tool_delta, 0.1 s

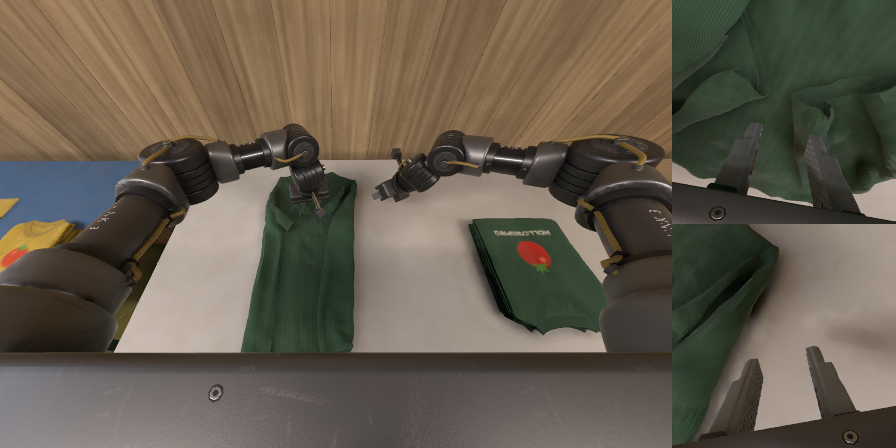R 153 559 515, -27 85 45, 86 1 50, 39. L -86 587 497, -7 94 34, -98 1 -21, 38. Base. Head 0 55. Camera 660, 0 82 57, 100 0 0

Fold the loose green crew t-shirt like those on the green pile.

R500500500 L499504500499500497503 B500500500
